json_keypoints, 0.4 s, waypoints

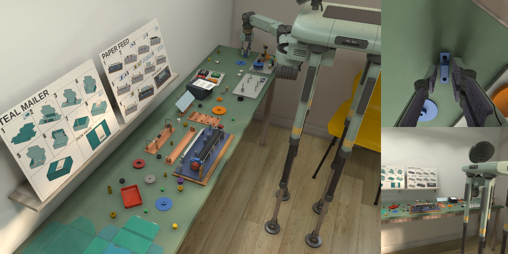R 603 -573 810, 0 0 -100, -87 -50 0, 24. Base. Camera 16 1574 1826, 34 -72 -61, -91 -42 0
{"arm": {"points": [602.7, -572.6, 930.0, 622.0, -561.6, 810.0, 583.5, -583.7, 810.0]}, "base": [0.0, 0.0, 0.000]}

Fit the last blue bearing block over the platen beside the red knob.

{"arm": {"points": [602.6, -572.8, 929.8, 615.0, -565.8, 809.8, 590.4, -580.0, 809.8]}, "base": [0.0, 0.2, 0.000]}
